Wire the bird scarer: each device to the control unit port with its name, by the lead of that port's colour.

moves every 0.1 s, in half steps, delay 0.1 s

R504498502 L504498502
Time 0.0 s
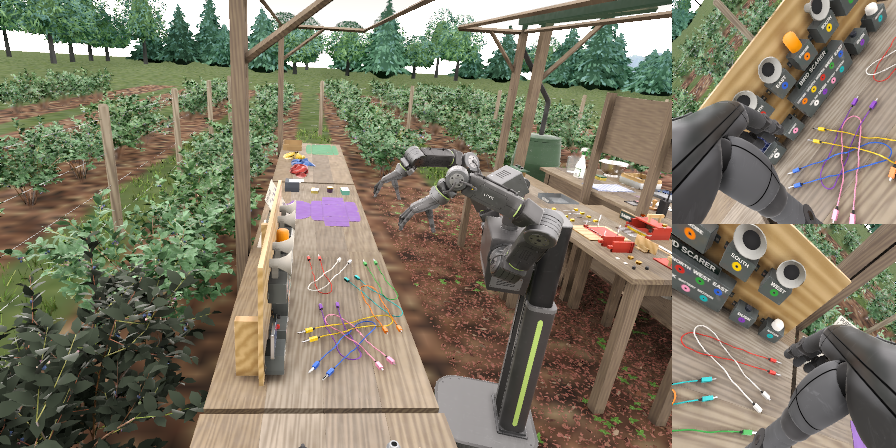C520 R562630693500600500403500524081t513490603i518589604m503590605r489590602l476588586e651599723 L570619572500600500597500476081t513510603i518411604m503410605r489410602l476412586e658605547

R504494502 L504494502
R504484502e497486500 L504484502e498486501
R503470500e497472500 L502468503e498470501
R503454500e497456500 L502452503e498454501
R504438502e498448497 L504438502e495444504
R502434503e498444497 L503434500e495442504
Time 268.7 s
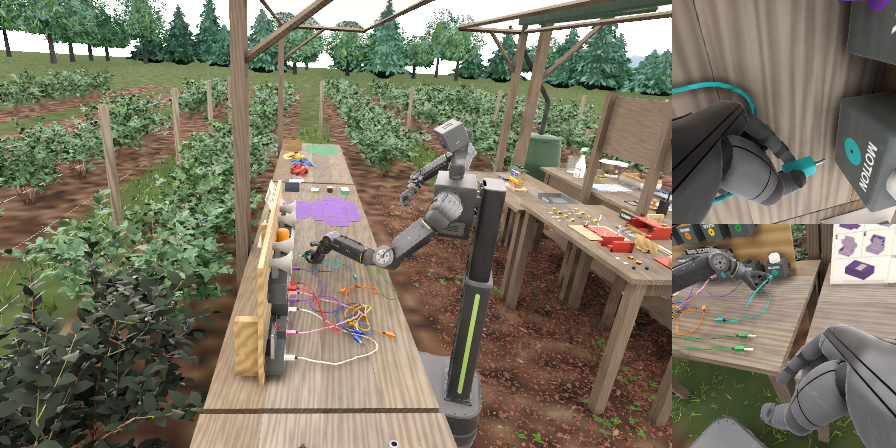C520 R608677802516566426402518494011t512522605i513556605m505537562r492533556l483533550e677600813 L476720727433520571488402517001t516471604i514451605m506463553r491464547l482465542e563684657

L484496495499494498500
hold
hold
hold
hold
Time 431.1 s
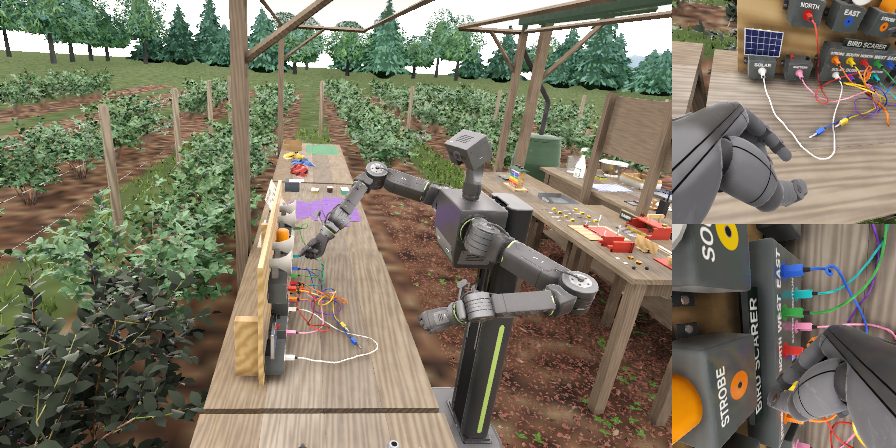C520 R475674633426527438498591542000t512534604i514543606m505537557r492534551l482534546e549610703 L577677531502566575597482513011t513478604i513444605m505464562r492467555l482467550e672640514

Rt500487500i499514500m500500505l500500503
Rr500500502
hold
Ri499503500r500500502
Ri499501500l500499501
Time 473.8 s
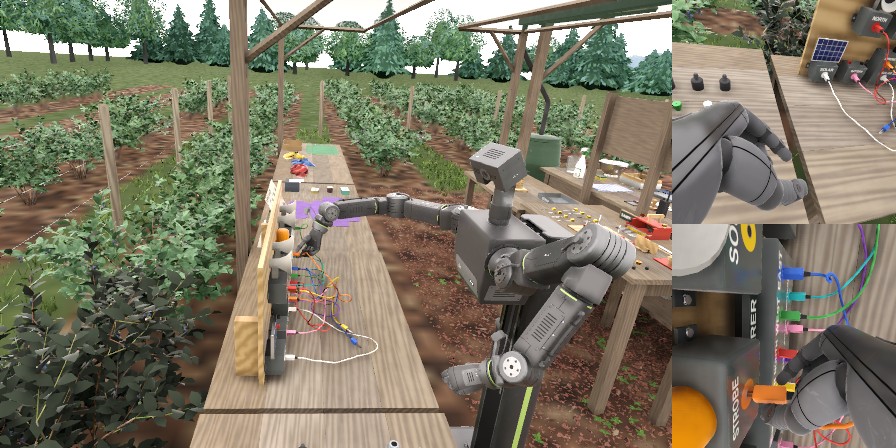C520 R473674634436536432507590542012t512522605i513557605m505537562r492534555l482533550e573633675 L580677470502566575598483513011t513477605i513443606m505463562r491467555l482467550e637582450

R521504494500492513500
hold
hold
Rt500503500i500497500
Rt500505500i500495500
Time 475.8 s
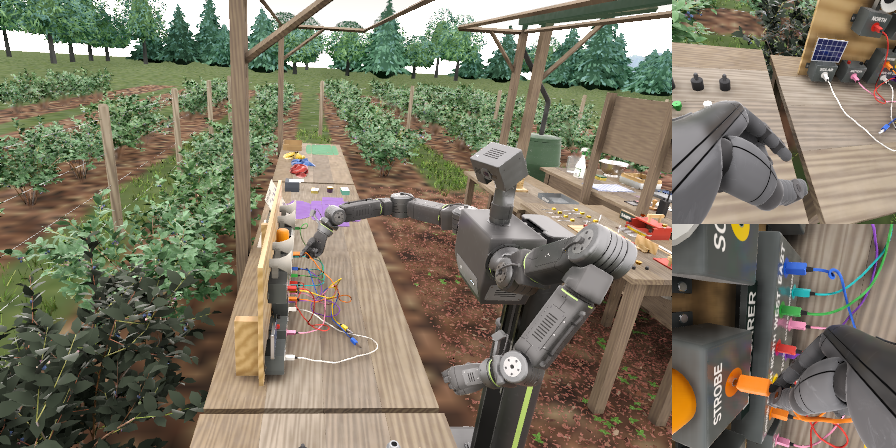C520 R476674633437532430499591542000t511537605i514545606m505537560r492534553l483533548e575634676 L580677470502566575598483513011t513477605i513443606m505463562r491467555l482467550e636582450

R483496498500500503500r500500498l500500498
Rm500500497r500500498l500500498
R485498496
Rt504515494i504480492m500500498r500500498l500500498
Rm500500498r500500498
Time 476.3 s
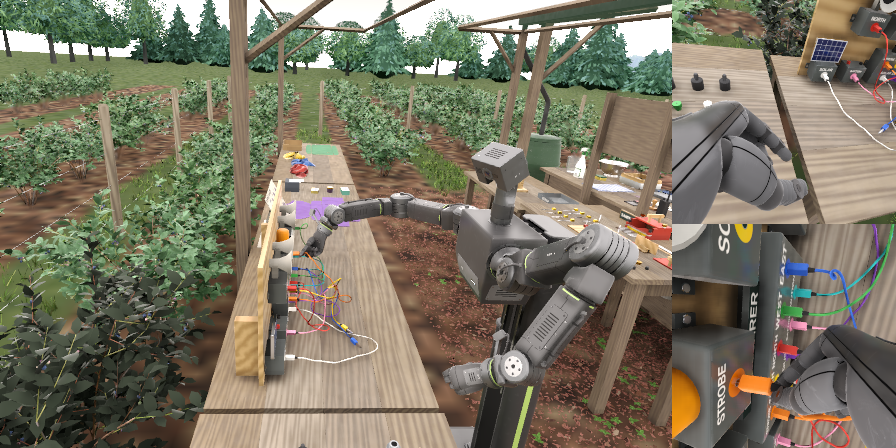C520 R475674633436532430499591542000t510538604i513546606m505537556r492534551l482533546e575634676 L580677470502566575598483513011t513477605i513443606m505463562r491467555l482467550e636582450

hold
hold
Rm500501498r500501499l500501499
R485496494
R484494492
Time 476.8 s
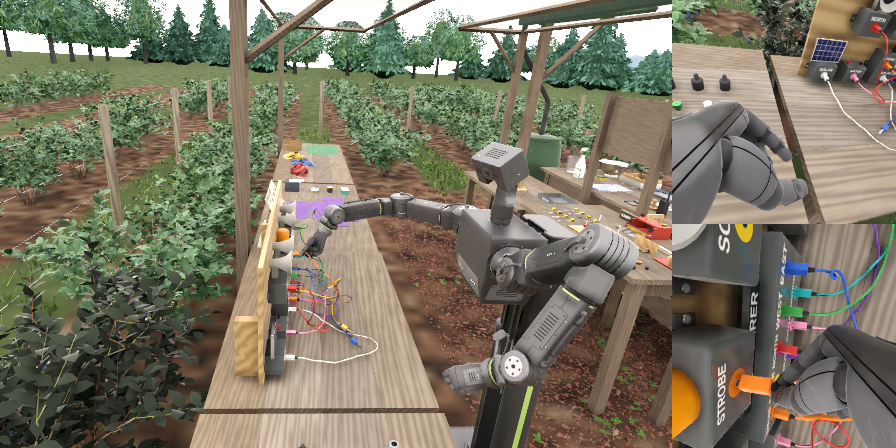C520 R475674633436532430499591542000t510538604i513546606m505538552r492534548l482534544e574634675 L580677470502566575598483513011t513477605i513443606m505463562r491467555l482467550e636582450

hold
R484494492r499501499l500501499
R482496493
hold
R484498495
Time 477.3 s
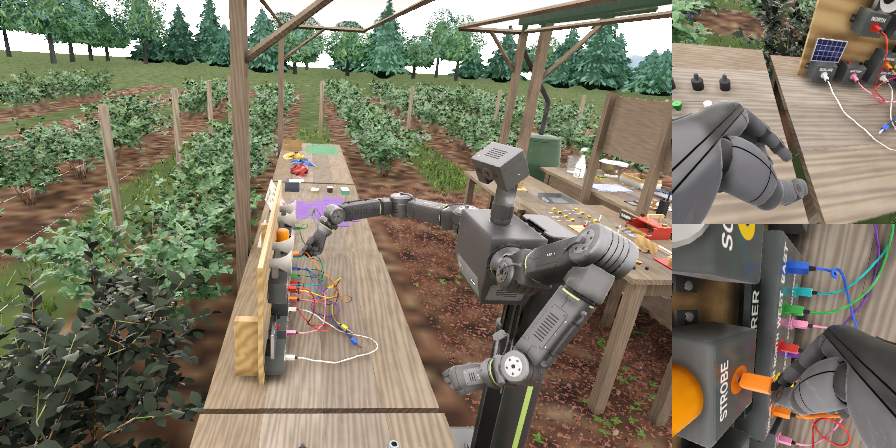C520 R475673632436532430499591542000t510538604i513546606m505538552r491535547l482535543e574634675 L580677470502566575598483513011t513477605i513443606m505463562r491467555l482467550e636582450

hold
hold
hold
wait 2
R501498502
R512500503r500501500
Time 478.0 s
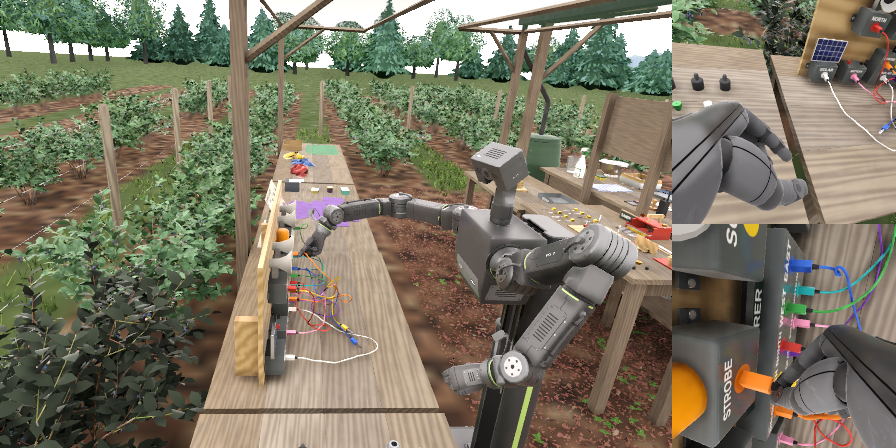C520 R474674632436531430499591542000t511538604i513546606m505538552r491535547l482535543e574634675 L580677470502566575598483513011t513477605i513443606m505463562r491467555l482467550e636582450

R514500502t503508497i502487495m500499502r500500501l500500501
Rt502495499i500500498m500499505r500499503l500499503
Rt501487500i499511500m500499509r500498506l501497505
Rt500485500i499512500r500499504l501498506
Rt499486500i499511500r500500503
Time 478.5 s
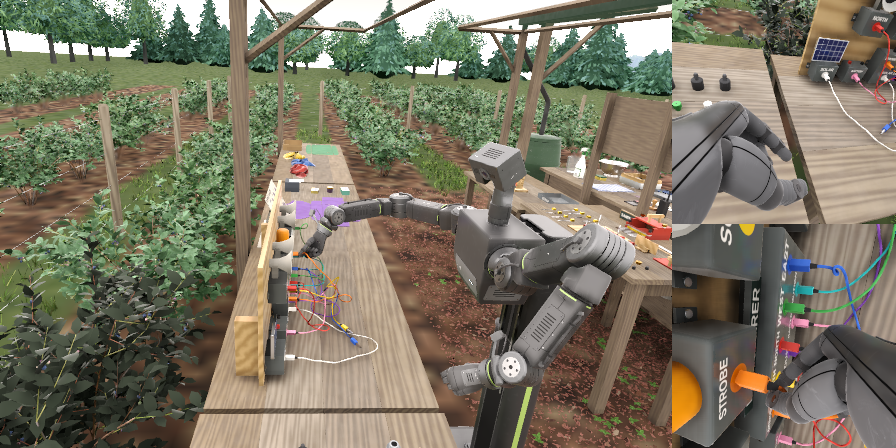C520 R476674632436531430498591542004t513528604i513552606m505537560r491534552l482533547e576634677 L579677470502566575598483513011t513477605i513443606m505463562r491467555l482467550e637582450

Rt500493500m500500502r500500502
Rt500499500i500501500
R502498503r500500502
R520492517500498500500
R544486532498494501500
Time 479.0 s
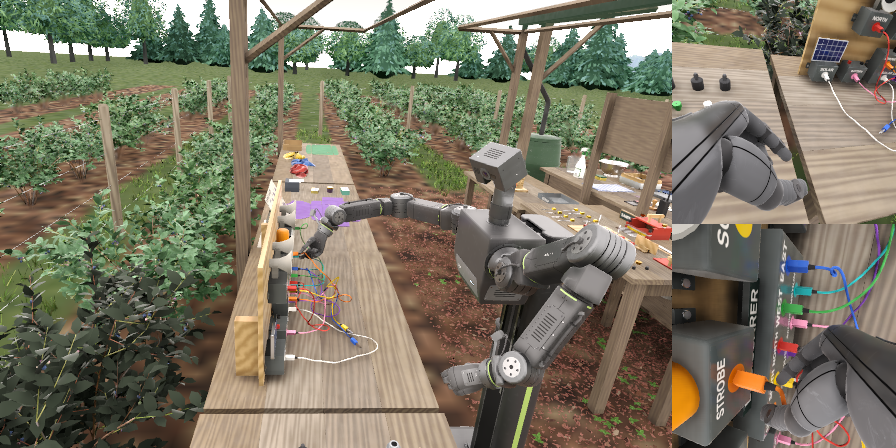C520 R476674633436531429498591542012t512522604i513556605m505537562r491534555l482533550e576634677 L579677470502566575598483513011t513477605i513443606m505463562r491467555l482467550e637582450

R575482544501484504500r500500501
R600480550504470509500
R622482543509452516500
R634486532514438522500
R634492515516428525500
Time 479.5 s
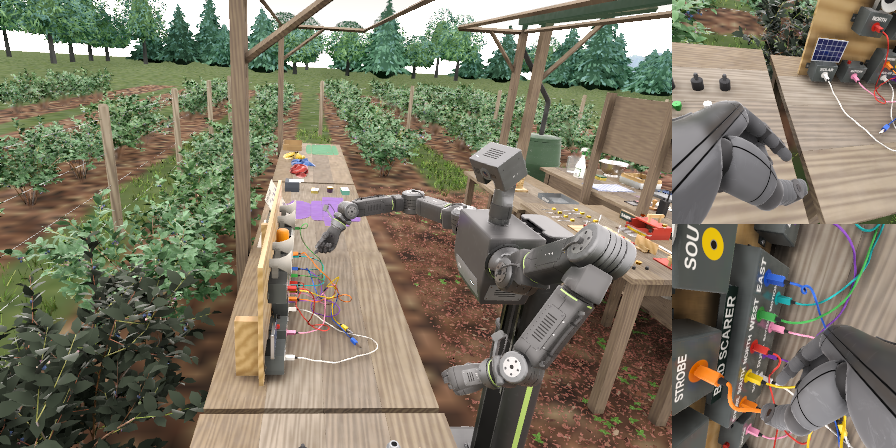C520 R498670641454531417479588544012t512522604i513556605m505537562r492534556l482533550e594632688 L580677470502566575598483513011t513477605i513443606m505463562r491467555l482467550e637582450

R627500502519424528500
R617506492520424530500
R606512485520424533500
R594518479518422534500
R582526473518422534500
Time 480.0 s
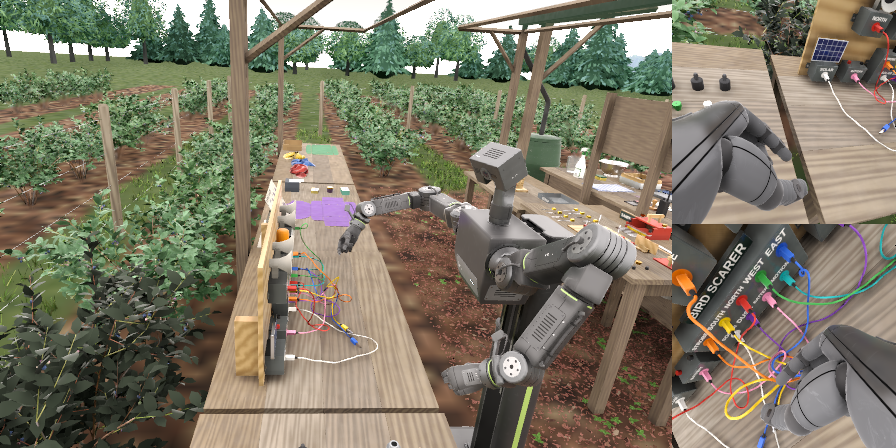C520 R519672639488536407445575536012t512522604i513556605m505537562r492534556l482533550e610630692 L580677470502566575598483513011t513477605i513443606m505463562r491467555l482467550e636582450

R567534470518424537500
R552542466514426539500
R540550463513426540500
R530556460512428543500
R522562459511428544500
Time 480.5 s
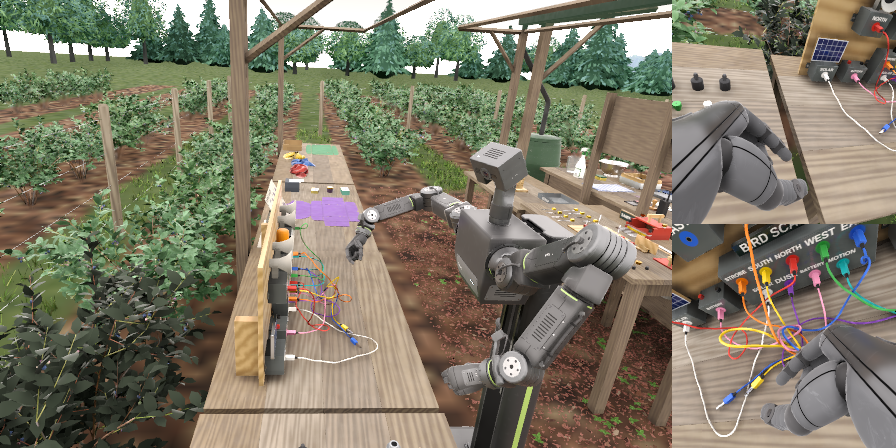C520 R530681633523547415416554507012t512522604i513556605m505537562r492534556l482533550e609631692 L580677470502566575598483513011t513477605i513443606m505463562r491467555l482467550e636582450

R516566458509430546500
R513570458506432548500e452530486
R509574456504432549500e450532483
R504582452504432552500
R497588450504434552500
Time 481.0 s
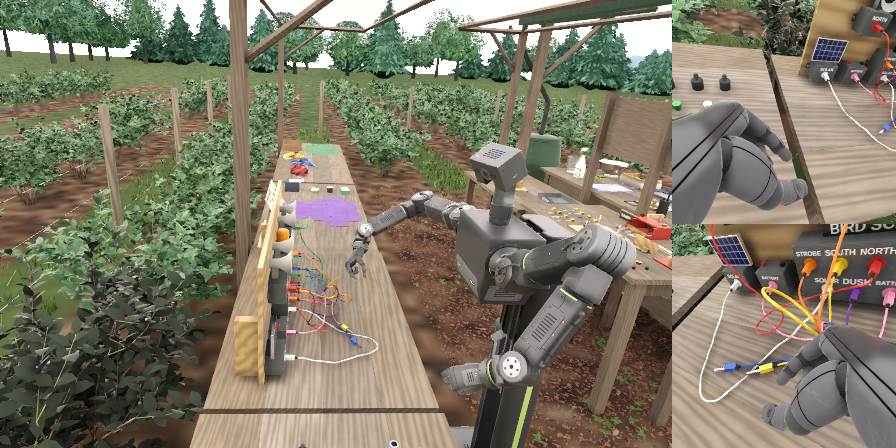C520 R533695625542562433409526467012t512522604i513556605m505537562r492534556l482533550e600637689 L580677470502566575598483513011t513477605i513443606m505463562r491467555l482467550e637582450

R486596445502440549500
R475598444500448543500
R465590446500462533500
R462578453500476523500
R465558464500488513500
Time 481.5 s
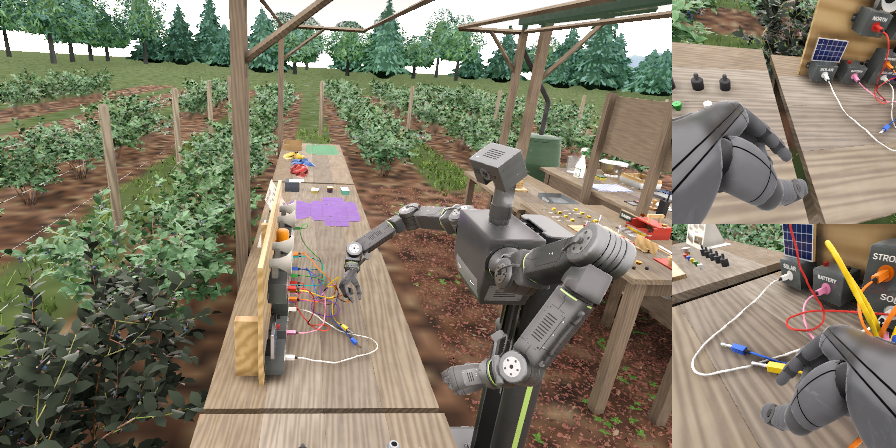C520 R528714615544573448422503438012t512522604i513556605m505537562r492534556l482533550e587651680 L579677470502566575598483513011t513477605i513443606m505463562r491467555l482467550e637582450

R474538475
R486522485
hold
R499502498
hold
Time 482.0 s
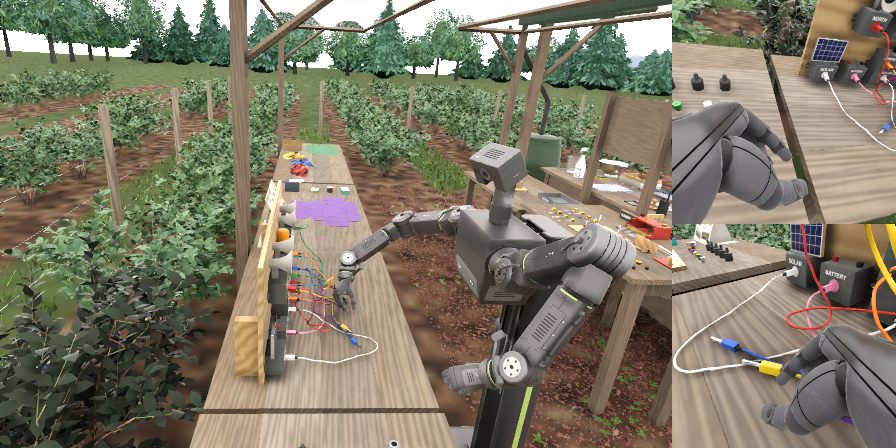C520 R524719612543574449423501436012t512522604i513556605m505537562r492534556l482533550e583655676 L580677470502566575598483513011t513477605i513443606m505463562r491467555l482467550e637582450

hold
hold
R490500493t500502500i500498500
R480500483t500505499i500495499
R464502469t500502500i500498500
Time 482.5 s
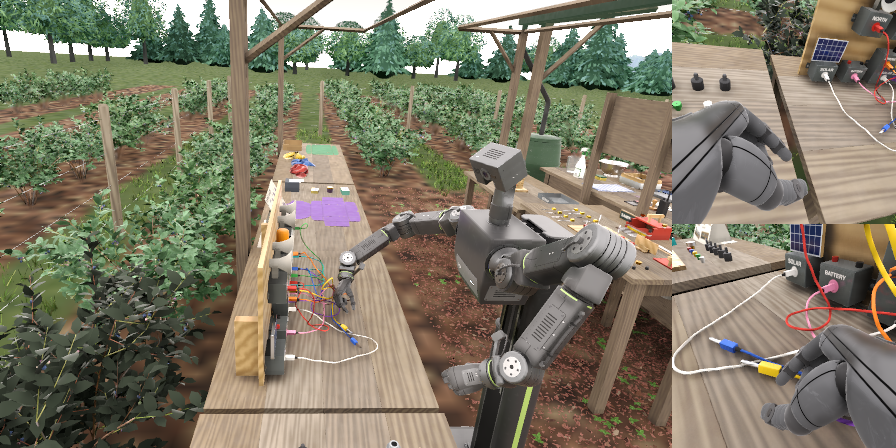C520 R523719610543574449423501436009t513524604i513555605m505537562r492534556l482533550e582655675 L580677470502566575598483513011t513477605i513443606m505463562r491467555l482467550e637582450

R454504462e457510460
R453508460e456512455
R458510464e460512457
R471512474e472512466
R482512483
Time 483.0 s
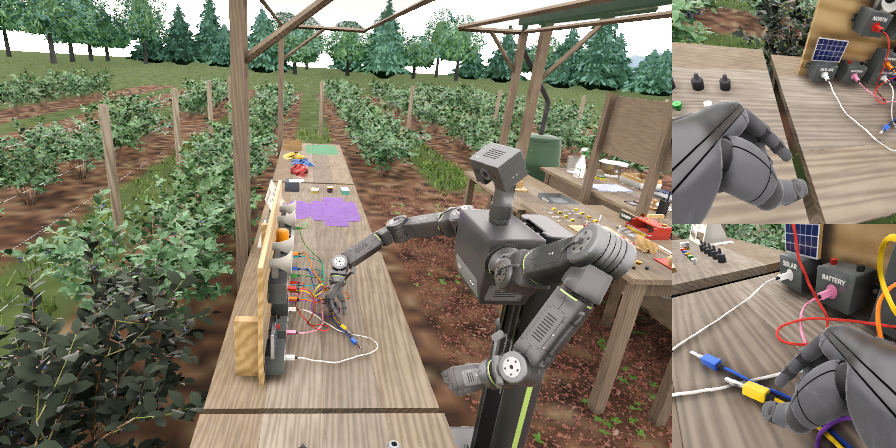C520 R515721604543574449423501436008t512524604i513554605m505537562r492534556l482533550e574658667 L579677470502566575598483513011t513477605i513443606m505463562r491467555l482467550e637582450

R491508492
hold
hold
hold
hold
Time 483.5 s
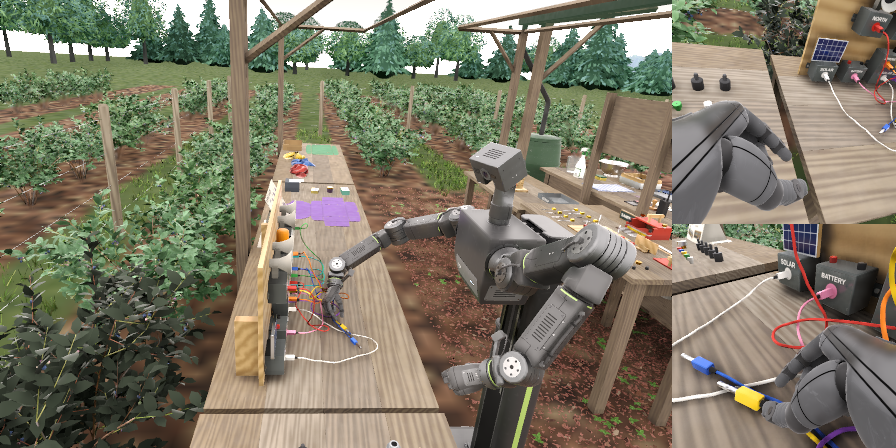C520 R513722602543574449423501436008t512524604i513554606m505537562r492534556l482533550e573659666 L580677470502566575598483513011t513477605i513443606m505463562r491467555l482467550e637582450

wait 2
R508498494504506495500t500499500i499501500
R514498485509512488500
R519504476514518479500i500501500
R521512472518520474500
R519522476516518478500
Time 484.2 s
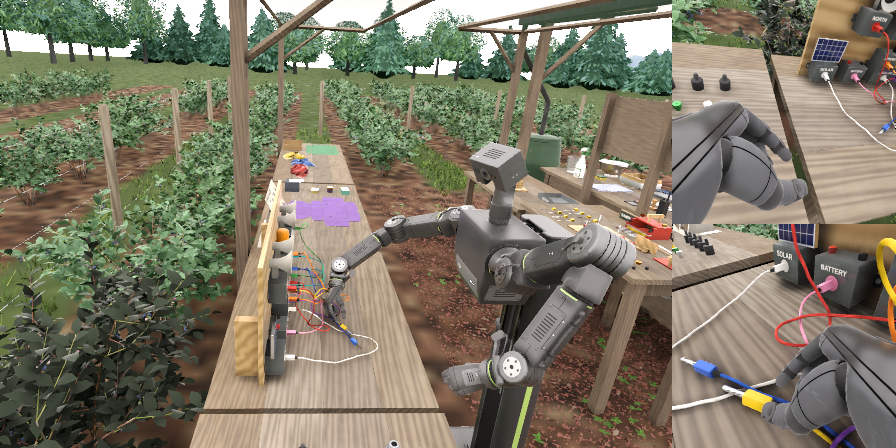C520 R515723599546573450419512443010t512524604i513555606m505537562r492534556l482533550e572656666 L580677470502566575598483513011t513477605i513443606m505463562r491467555l482467550e637582450

R514526482511512484500
R510526490
R506522495
R510512500502500499500
R514504505
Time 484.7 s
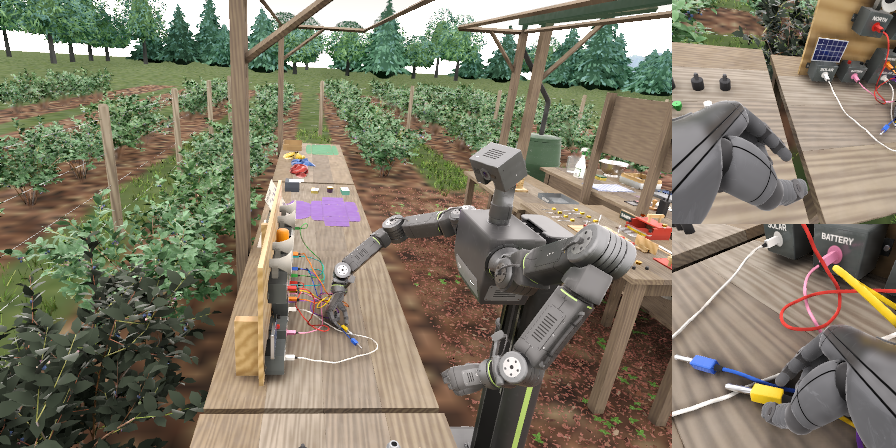C520 R517728597548573451417520448010t512524604i513555605m505537562r492534556l482533550e571657665 L580677470502566575598483513011t513477605i513443606m505463562r491467555l482467550e637582450

R518498511
R520496513
R514500509
R509504506
R503506500
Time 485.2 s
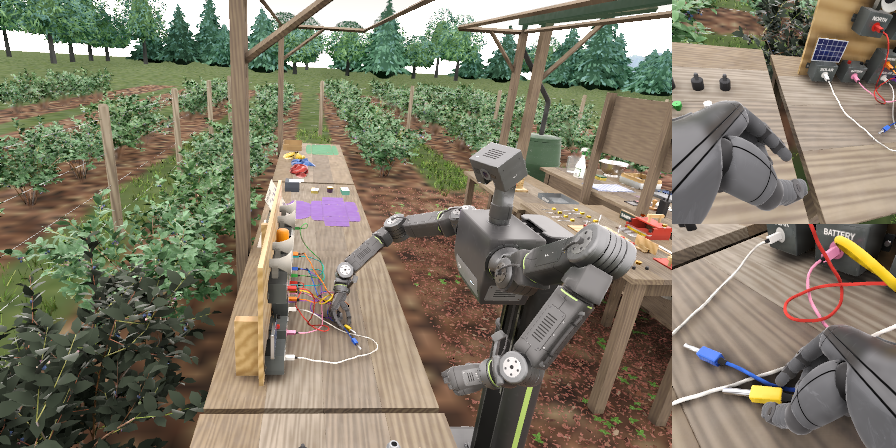C520 R520728599548573451417520448010t512524604i513555606m505537562r492534556l482533550e573656667 L580677470502566575598483513011t513477605i513443606m505463562r491467555l482467550e637582450

hold
R500502500
hold
hold
Rt500503500i500497500
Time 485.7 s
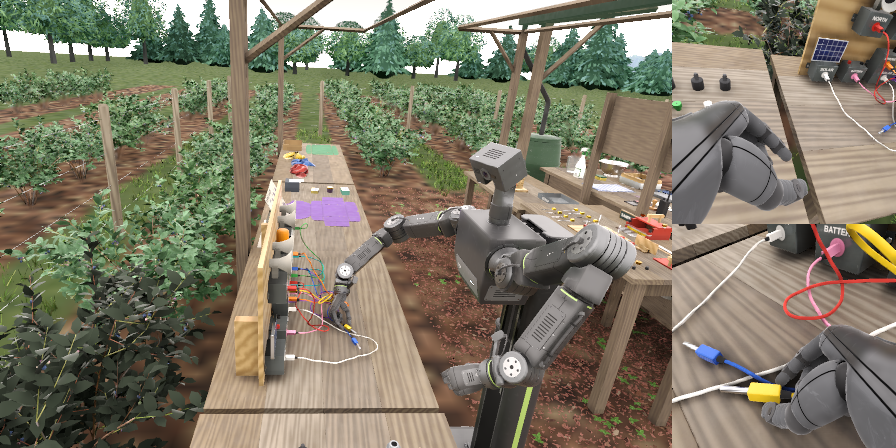C520 R520728598548573451417520448010t512524604i513555606m505537562r492534556l482533550e573656667 L580677470502566575598483513011t513477605i513443606m505463562r491467555l482467550e637582450

Rt500505500i500495500
Ri500495500
Rt500505500i500494500
Rt500501500i501494500
Rt500504499i501494498
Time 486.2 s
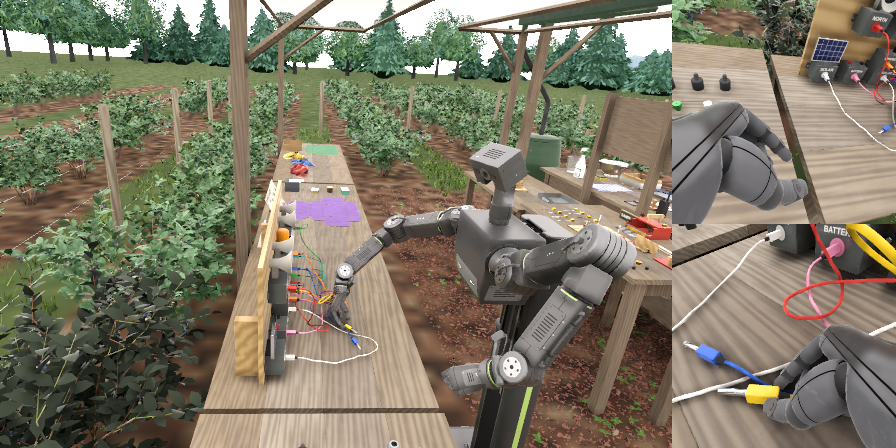C520 R520728598548573451417520448004t512527605i513551606m505537562r492534556l482533550e573656667 L580677470502566575598483513011t513477605i513443606m505463562r491467555l482467550e637582450

Rt501513496i502486495m500500499r500500498l500500499
Rt502522492i504479491m500500497l500500498
Rt502524491i504478490r500500497l501500498
Rm500500497l501500498
Rt503523491m500500497r500500498l501501498
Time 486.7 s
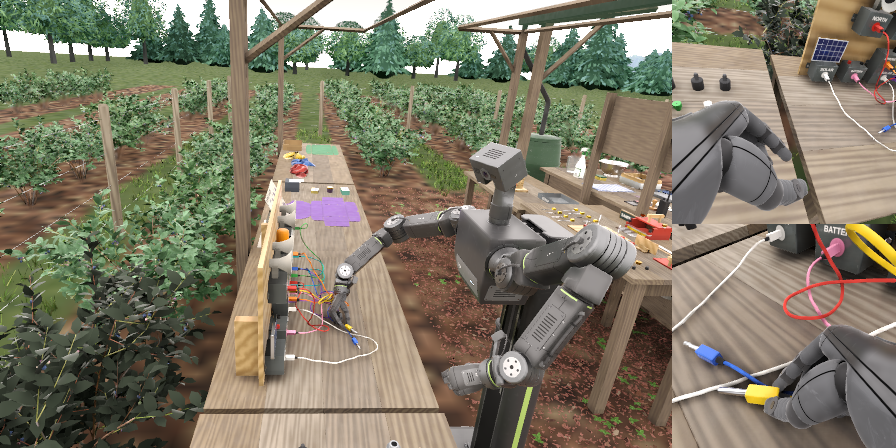C520 R520728598548573451417520448001t512529605i514548606m505537559r492534553l482533548e573656667 L580677470502566575598483513011t513477605i513443606m505463562r491467555l482467550e637582450

Rr500500498
Rm500500497r500500498l500500498
hold
Rm500500498r500500498l500500498
Rt503522491m500500498
Rt503516494i502484493m500500501r500501500l500501500
Rt502505498i500497498r500500503l500500503
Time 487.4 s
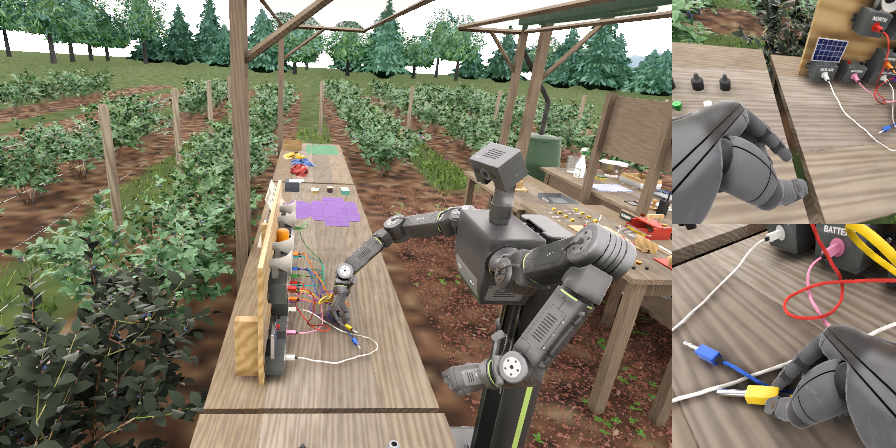C520 R520728598548573451417520448001t512529605i514548606m506537555r492534550l482534545e573656667 L580677470502566575598483513011t513477605i513443606m505463562r491467555l482467550e637582450

Rt501497500i499505500m500500506l500499503
Rt500496500i499506500r500499503l500500502
Rt500495500i499506500m500500504r500499502l500500501
Rt500497500i499505500m500500503r500500502l500500501
Ri499505500
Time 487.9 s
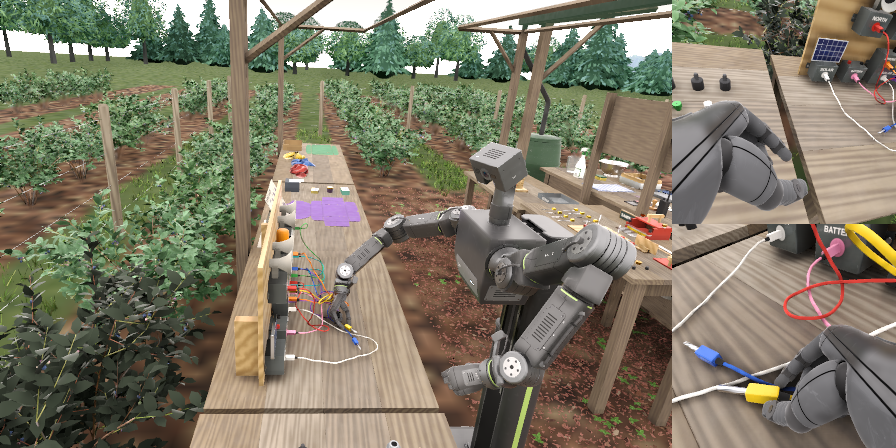C520 R520728598548573451417520448009t512524605i513554605m506537562r492533554l482533548e573656667 L580677470502566575598483513011t513477605i513443606m505463562r491467555l482467550e637582450

Rt500501500l500500501
R503500498r500500501l500500501
R505500496500498500500l500500501
R507502492500488500500r500500501
R509502488500478500500l501500501e483504480
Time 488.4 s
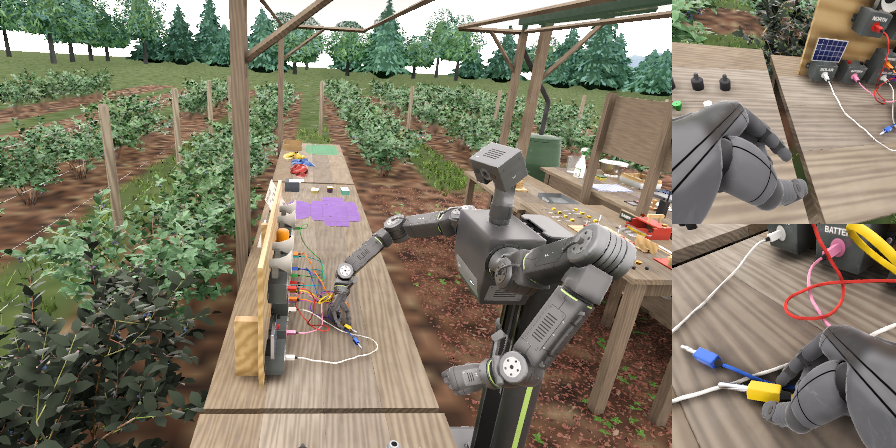C520 R520728598549573452418520447009t512525605i513555605m506537562r492533555l482533549e573657666 L580677470502566575598483513011t513477605i513443606m505463562r491467555l482467550e637582450

R507502490500480500500e483504480
Re488502487
R505502496i499503501
Rt500503500i499502501
R504502499500498500500t500505500i500498501
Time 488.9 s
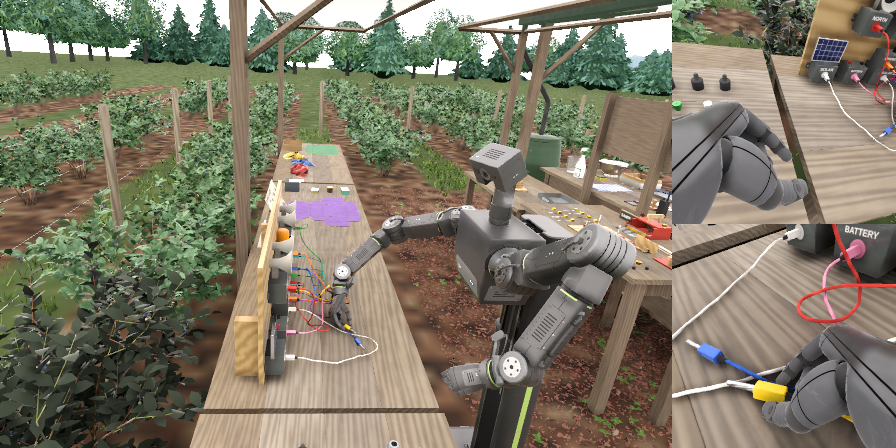C520 R521728597553573456422520440008t512525605i513554605m506537562r492533556l482533550e571657664 L580677470502566575598483513011t513477605i513443606m505463562r491467555l482467550e637582450

Rt500505500i500497501
Rt500505500i500496500
Rt500501500i500498500
R504502502t501510497i501492497m500500499r500500499
Rt502518493i503484494m500500497r500500498l500500498
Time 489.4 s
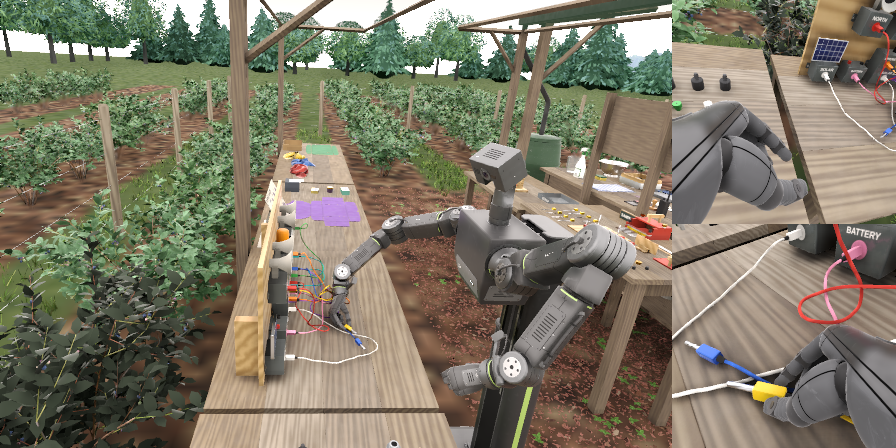C520 R521728597553573457423520440003t512528605i513551605m506537562r492533555l482533550e571657664 L580677470502566575598483513011t513477605i513443606m505463562r491467555l482467550e637582450

Rt503523490i504479491r500500497
Rt503522491m500500497
Rm500500497r500500498l500500498
Rr500500498
Rm500500497r500500498l501500498
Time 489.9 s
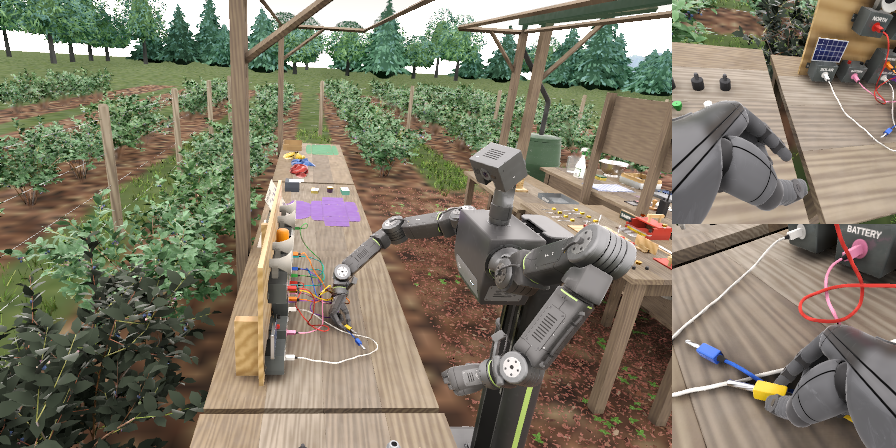C520 R521729597553573457423520440001t512530604i513550605m506537557r492533551l482533546e571657664 L580677470502566575598483513011t513477605i513443606m505463562r491467555l482467550e637582450

hold
Rm500500497r500500498l500501498
hold
R504498502
R514492499m500501498r500501498l500500498
R526482498499500498500
R540468503499504496500
R548454511500508493500
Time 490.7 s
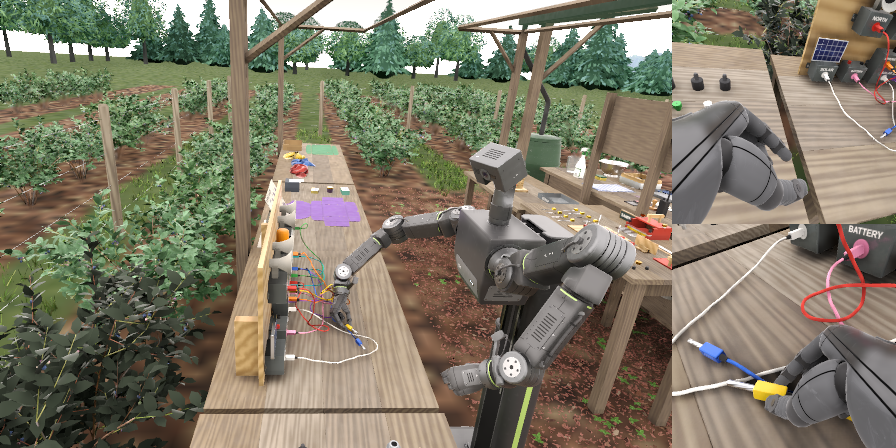C520 R524727597553572456423521440001t512530604i513550605m506538553r492534548l482534543e572655667 L579677470502566575598483513011t513477605i513443606m505463562r491467555l482467550e637582450

R556442531499520488500r499501499l500501500
R556432551500530483500
R551426572499542478500
R541422587501550474500e582430573
R531424597500556473500e586432565
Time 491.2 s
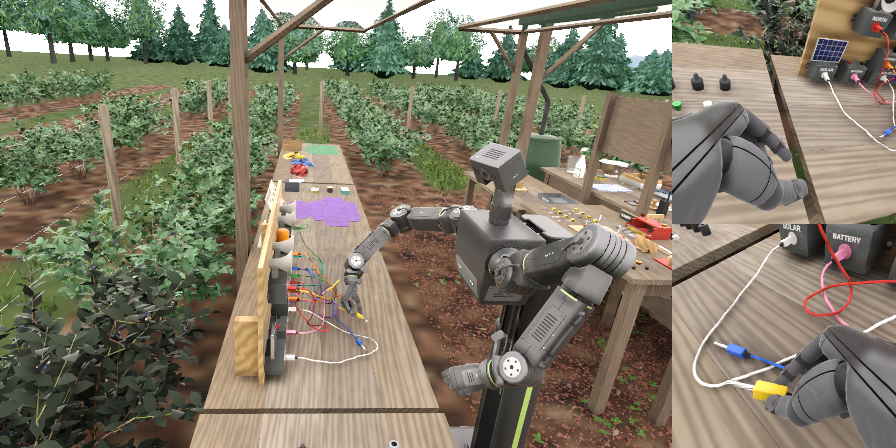C520 R533715604551568447416528454001t512530604i513550605m506538553r491535547l482535543e584644681 L580677470502566575598483513011t513477605i513443606m505463562r491467555l482467550e637582450

R519426601500558473500
R506430601500560473500
R496432601501560474500
R487434600499560476500
R482436599499560478500
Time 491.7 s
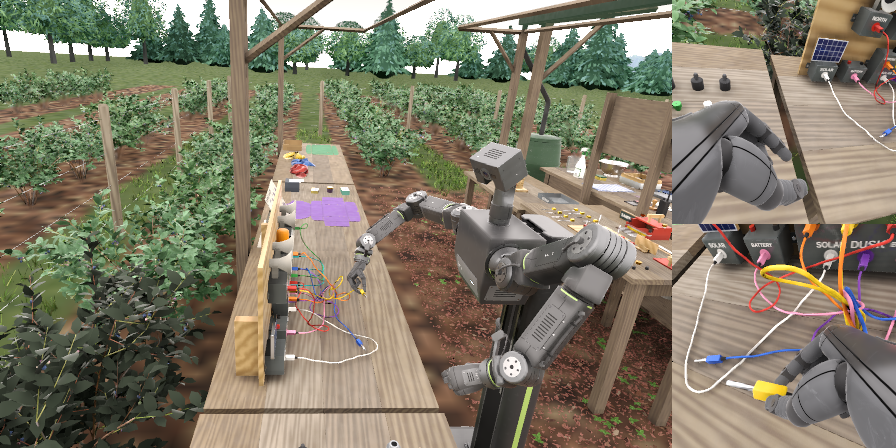C520 R534701624538560429411544490001t512530604i513550605m506538553r491535547l482535543e601634690 L580677470502566575598483513011t513477605i513443606m505463562r491467555l482467550e636582450

R476438598499560478500
R472440599499560478500
R468442597497560480500
R463444593496562481500
R458448587497562482500
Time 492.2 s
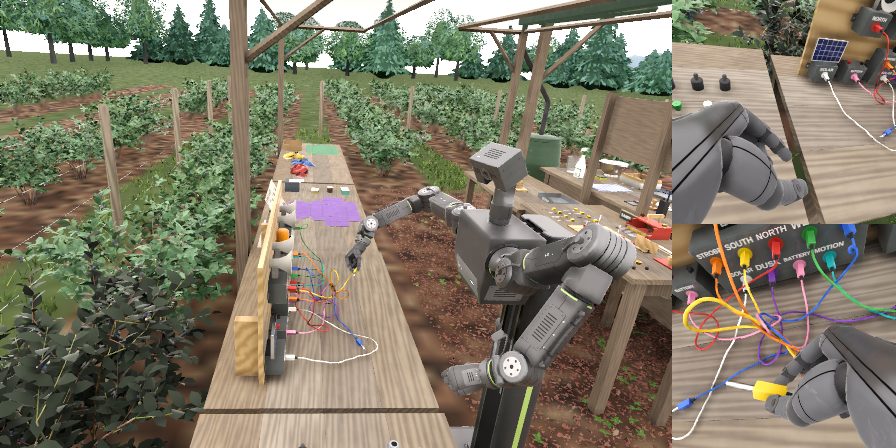C520 R528689642514555418421557524001t512530604i513550605m506538553r491535547l482535543e611630693 L580677470502566575598483513011t513477605i513443606m505463562r491467555l482467550e636582450

R453450580495562484500
R447454570494562482500
R441460562494562482500
R432464553492562483500
R428468547492562483500
